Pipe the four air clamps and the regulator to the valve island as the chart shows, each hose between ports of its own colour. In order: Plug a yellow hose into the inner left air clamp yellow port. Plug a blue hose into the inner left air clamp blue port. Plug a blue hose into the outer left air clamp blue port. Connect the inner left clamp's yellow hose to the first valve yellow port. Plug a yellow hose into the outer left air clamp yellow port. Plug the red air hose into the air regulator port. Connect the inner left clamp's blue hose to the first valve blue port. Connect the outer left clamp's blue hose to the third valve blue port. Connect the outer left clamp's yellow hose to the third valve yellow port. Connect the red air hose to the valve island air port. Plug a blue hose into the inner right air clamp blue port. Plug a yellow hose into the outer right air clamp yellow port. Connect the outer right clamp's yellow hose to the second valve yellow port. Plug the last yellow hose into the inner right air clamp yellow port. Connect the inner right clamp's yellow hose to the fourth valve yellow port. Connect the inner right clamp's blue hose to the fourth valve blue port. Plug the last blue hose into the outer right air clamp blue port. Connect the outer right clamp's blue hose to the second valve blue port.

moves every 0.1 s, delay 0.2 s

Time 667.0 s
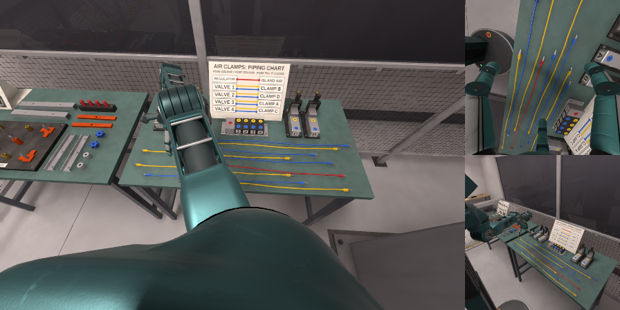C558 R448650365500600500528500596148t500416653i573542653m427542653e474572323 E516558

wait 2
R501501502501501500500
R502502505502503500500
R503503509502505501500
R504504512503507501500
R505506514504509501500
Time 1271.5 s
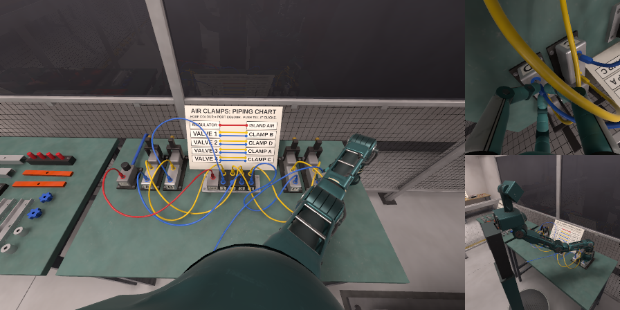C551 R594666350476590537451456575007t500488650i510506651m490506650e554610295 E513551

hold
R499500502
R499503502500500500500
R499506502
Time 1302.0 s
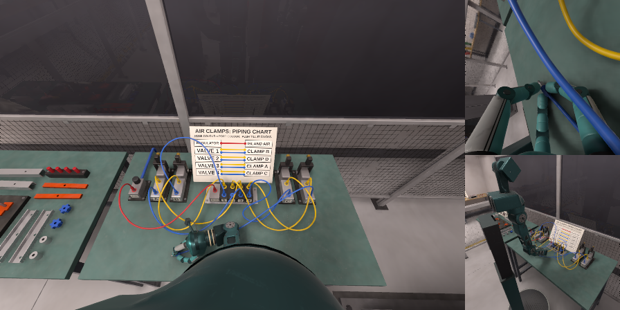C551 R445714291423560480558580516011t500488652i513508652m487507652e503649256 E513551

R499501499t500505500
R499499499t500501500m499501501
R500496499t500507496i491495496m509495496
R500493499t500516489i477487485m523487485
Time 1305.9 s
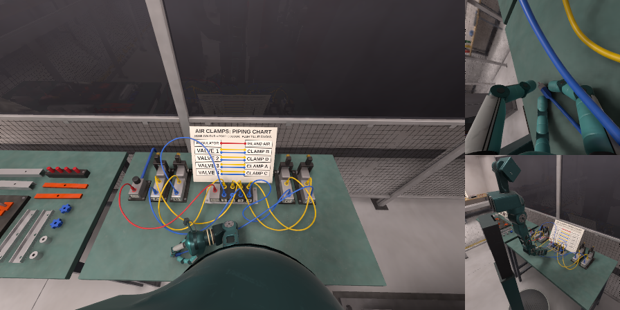C551 R444713291424561479558579517024t500479652i517510651m483510651e502649257 E513551

Rm497502502
hold
Rm496502502
Ri503502502
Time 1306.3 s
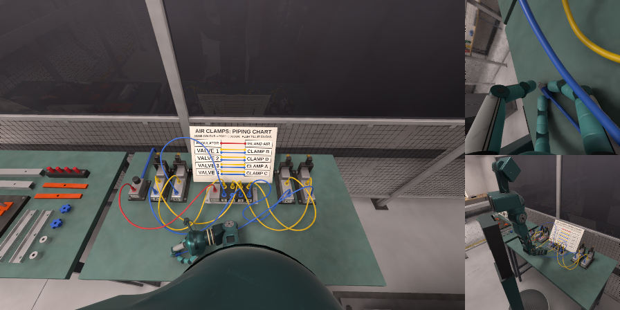C551 R444713291424561479558579517023t500479652i517510652m483510652e502649257 E513551

Rm496503502
Ri504502501m495503502
hold
Ri505503501
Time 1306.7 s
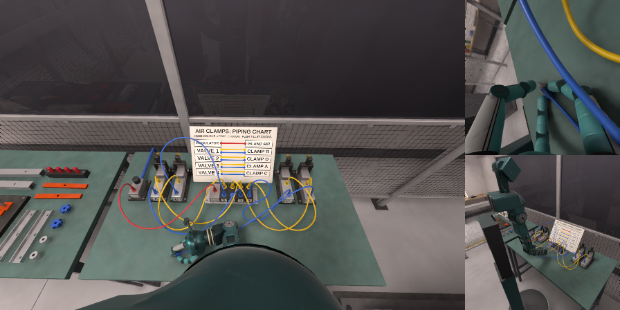C551 R444713291424561479558579517023t500479652i517510652m483510652e502649256 E513551

Rm494503502
Ri505503502
Rm493504502
hold
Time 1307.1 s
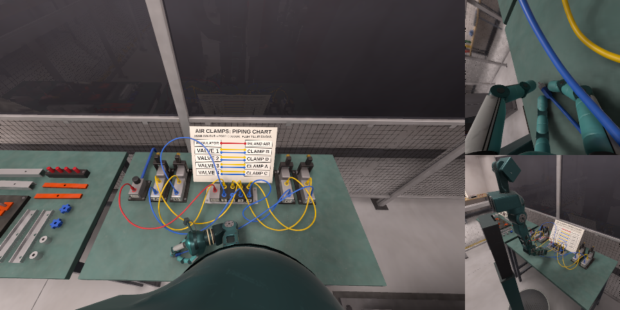C551 R444713291424561478558579517024t500479652i517510652m483510652e502649257 E513551

Rt500505500i498499501m502499501
R500504499i497498501
Rt500505500m503498501
Rt500505500i496498500m503498500
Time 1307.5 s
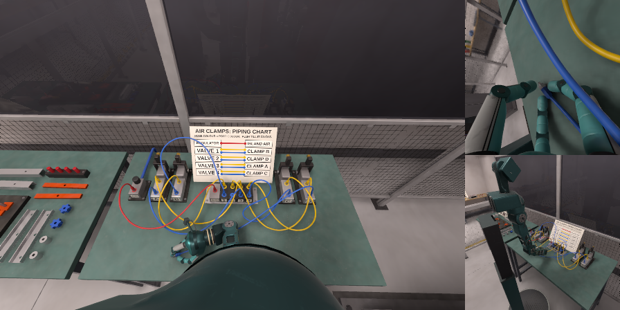C551 R445713291424561479558579517019t500482652i515509652m485509652e502649257 E513551

R499503500t500505500i501500500m499501500
Rt500505500
Rt500505500
Rt500505500m498501501
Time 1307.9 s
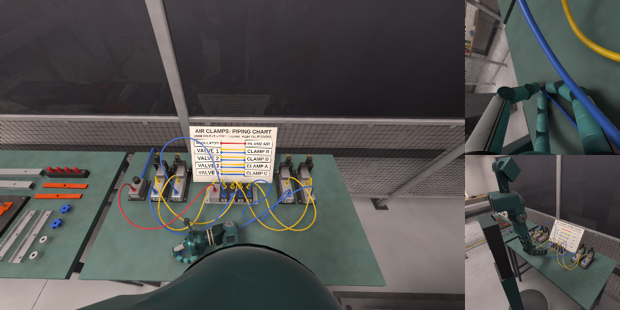C551 R445714291424561478559579517012t500488652i513508652m487508651e502649257 E513551

Rt500505500
Rt500505500
Rt500505500
Rt500501499i500500501m499500500
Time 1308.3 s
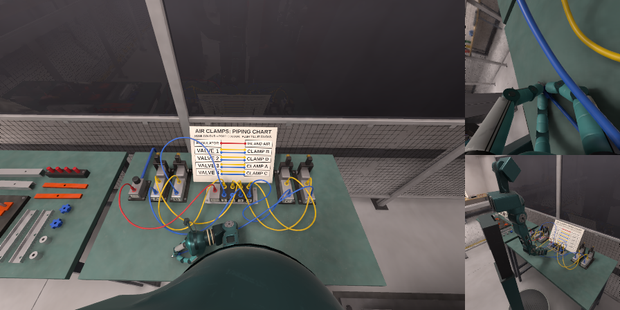C551 R445714291424561478559579517008t500494653i513508651m487508651e502649257 E513551

Rt500506496i494496497m506497497
hold
R500500500t500506497
R500497500m505497498
R500495499
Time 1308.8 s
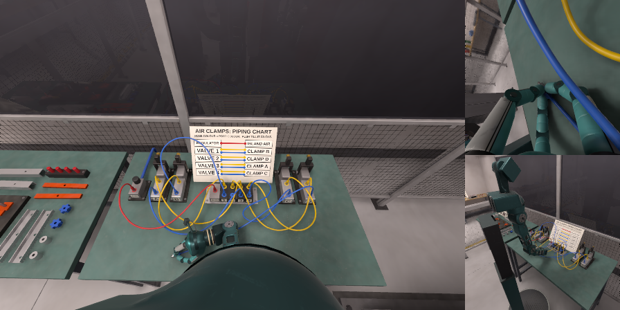C551 R445713291424561478559579517004t500496651i511507651m488507651e503649256 E513551

R501492498i495497498
R502489497t500504498i494497498m505497498
R503486495t500505497i493496497m507496497
R503485493t500502502i504502502m496502502
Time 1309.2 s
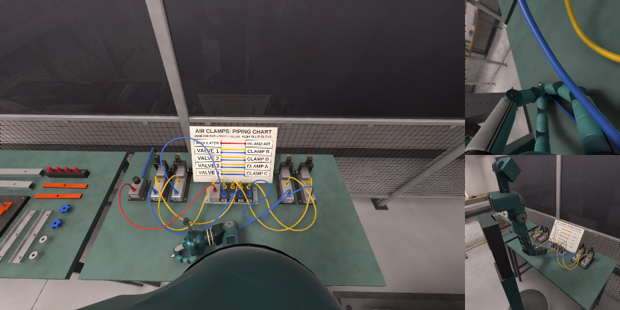C551 R445710290424561478559579517002t500498651i511506651m489506651e503650252 E513551

R503487494
R502490496t500501500i499499500m501500500
R501494497t500514490i480488488m520489489
Rt500524481i466481474m533481475
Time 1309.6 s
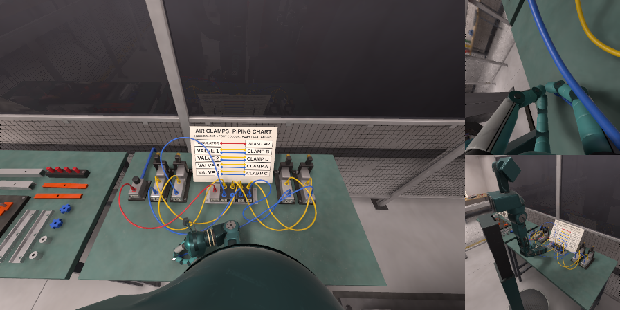C551 R446705288424561478559579517005t500499653i513508652m486508652e503650246 E513551

Rt500529476i463479466m536479467
Rt500528477i465480467
hold
hold
hold
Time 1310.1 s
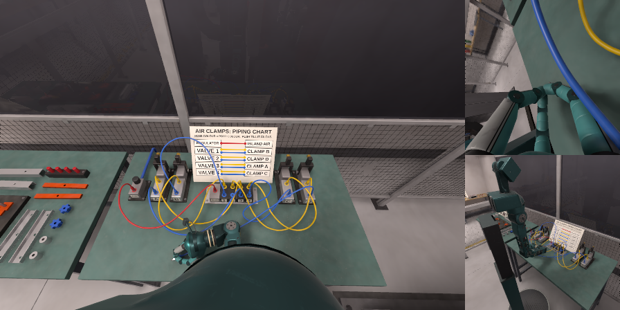C551 R446704287424561478559579517000t500500651i508505650m492505650e503650245 E513551

hold
hold
hold
Rt500524480i469482472m530482473
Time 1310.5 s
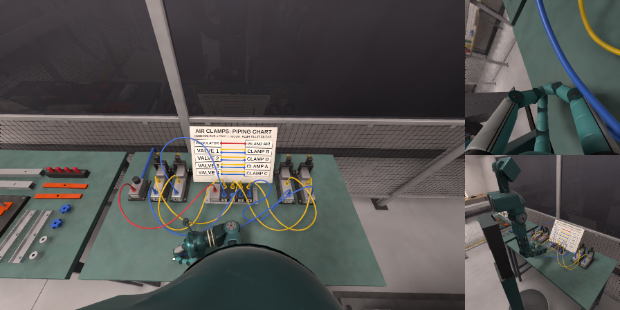C551 R446704287424561478559579517000t500500651i508505650m492505650e503650245 E513551

R502500500t500520483i472484476m527484477
R504500500500501500500t500503493i487492489m513493490
R508501499500502499500t500484500i505503500m495503500
R513501498500503498500t500478502i513507503m487507503
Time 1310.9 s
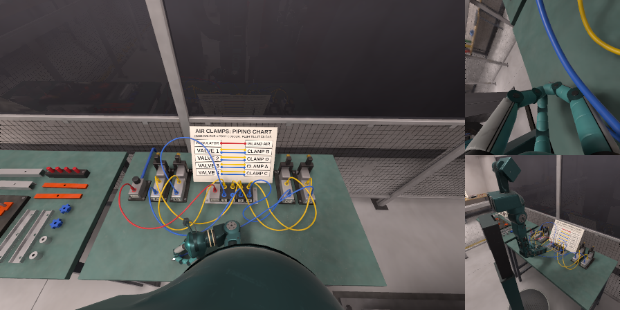C551 R448704287424561479559579516000t500497649i508505650m492505649e503650245 E513551

R516501499501504498500
R517502499501504498500
R515502499500503498500t500497501i503502501m497502501
R510501499500503499500
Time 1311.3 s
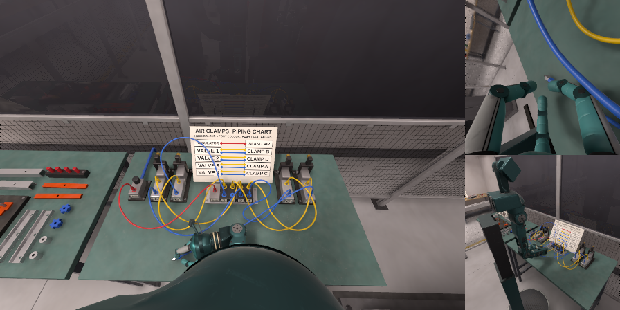C551 R454705287425563483562577514029t500477652i519511653m480511652e503650241 E513551

R506501500t500501500
Ri499500500m501499500
hold
Rt500501500
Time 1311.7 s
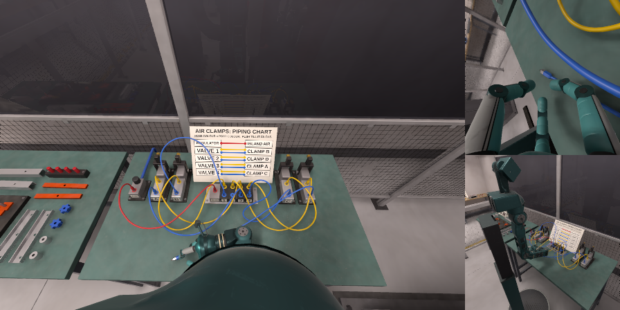C551 R457705287425564485563577512027t500478652i519511653m481511653e503650240 E513551

Ri499499500m501499500
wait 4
R495502501500498500500
R490504502500495500500
R483506504499492501500
R478508505499490501500
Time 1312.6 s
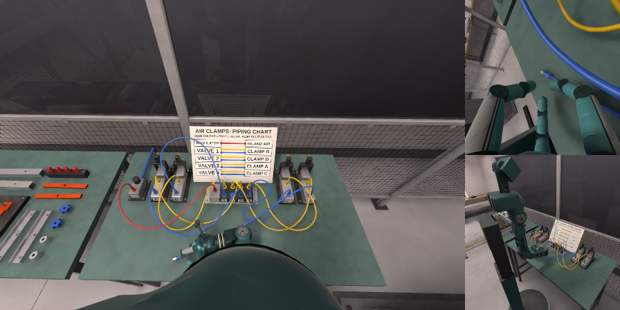C551 R455706287425564484563577514027t500478652i519511653m481511653e504650242 E513551

R480510504500491501500
R487510502500493500500
R494510501
R498510500
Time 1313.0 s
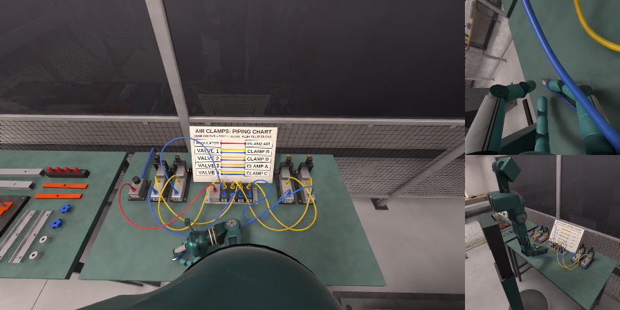C551 R447710288428563473559578522027t500478652i519511653m482511653e503649253 E513551

R500508500
R501505500
R501503500500500500500
R500503500
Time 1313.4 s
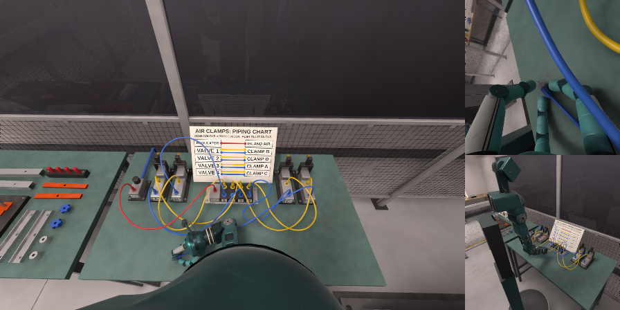C551 R446713288427563472559578522025t500478652i518510652m482510652e502649258 E513551

hold
Rm498501501
Ri502501501
Ri503502501
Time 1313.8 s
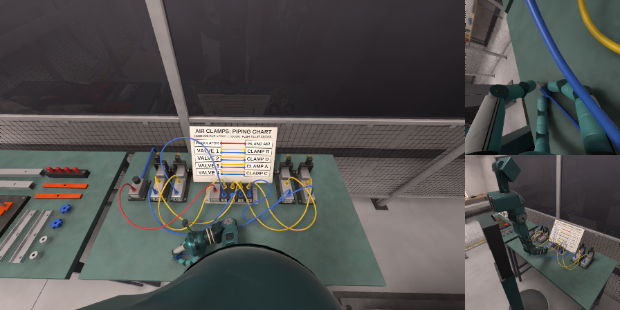C551 R446713289427563472558578522024t500478652i517510652m483510652e502649258 E513551

Rm497502501
hold
Ri504502501
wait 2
Rt500504500i498499501m502499501
R500503499
Rt500504500i497498501m503498501
R500503499t500504500i497498500m503498500
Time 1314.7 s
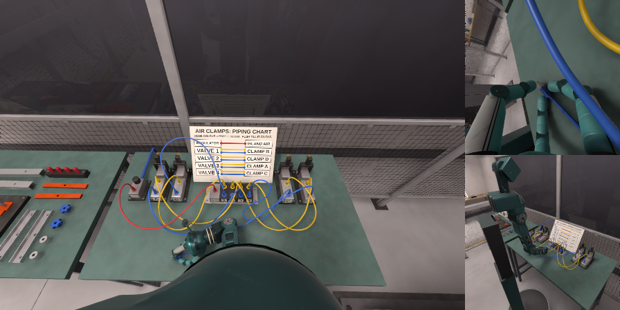C551 R446713288427563472559578523019t500482652i515509652m485509652e502649258 E513551

Rt500504500i497498500m503498500
Rt500504500i501500500m499500500
Rt500504500
Rt500504500
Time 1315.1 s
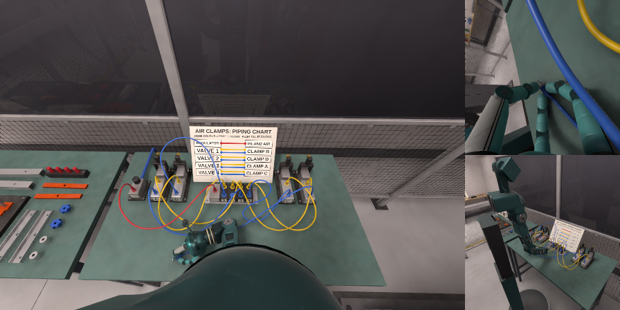C551 R446713288427563472559578522013t500486652i513507652m487507652e502649258 E513551

Rt500504501
Rt500504500
Rt500505500
Rt500501499i501500500m499500500
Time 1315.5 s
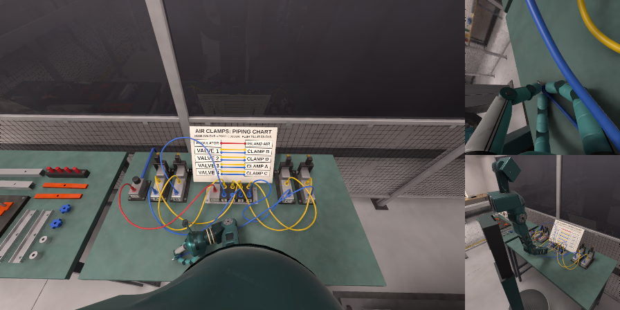C551 R446714288427563472559578522010t500491653i513508652m487508652e502649258 E513551

Rt500508495i490495495m509495495
Rt500518488i477487485m523487485
Rt500527480i466480471m534480471
Ri466480469m534480469
hold
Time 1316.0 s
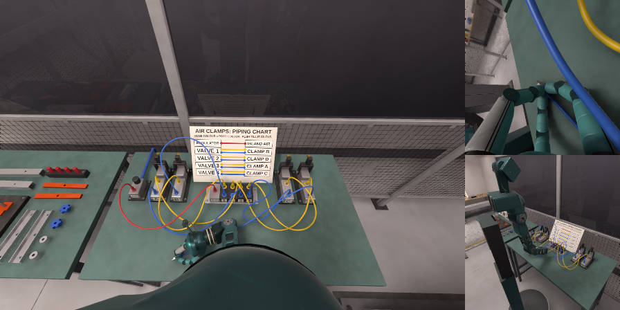C551 R446714288427563472559578522000t500499648i510506650m490506650e502649258 E513551

Rt500521484
hold
hold
hold
R500501500
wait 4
Rt500520485i466482469m534482469
hold
hold
Ri466482469m534482469
Ri466482469m534482469
Ri466482469m534482469
Ri466482469m534482469
R500500500t500519486i466482469m534482469
R500499500i466482468m534482468
R500496500i466482468m534482468
R501493499i466482468m535482468
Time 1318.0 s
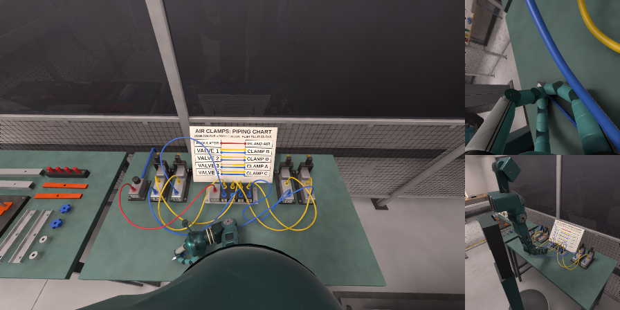C551 R446713288428563472559578522000t500499648i510506650m490506650e502649258 E513551

R502491500i465482468m535482468
R503489500i465482468m535482468
R504486500i465482468m535482468
R505485501i465483468m535482468
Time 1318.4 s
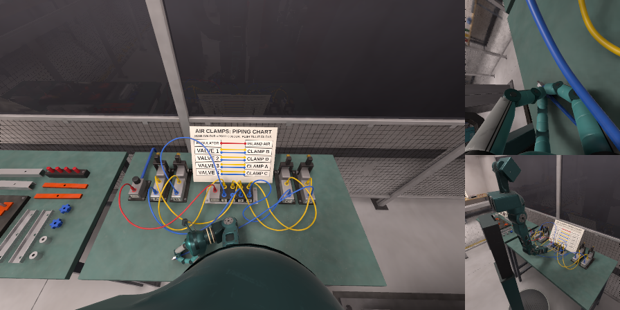C551 R447710288428563472559578522000t500499648i510506650m490506650e503649254 E513551

R505487501t500519487i465483468m535482468
R504491501i465483468m535483468
R503494500i465483468m535483468
Ri465483467m535483467
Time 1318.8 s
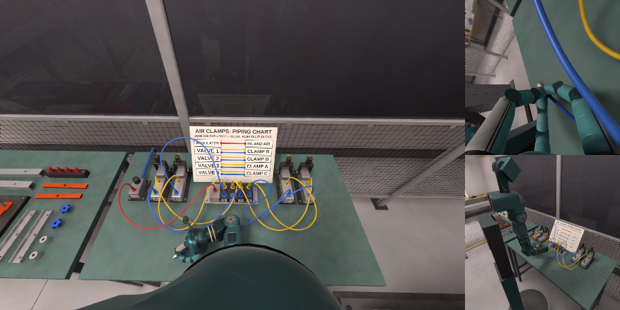C551 R449704289428563472559578522000t500499648i510506650m490506650e503650251 E513551

Rt500522482i467481470m533481470
hold
hold
hold
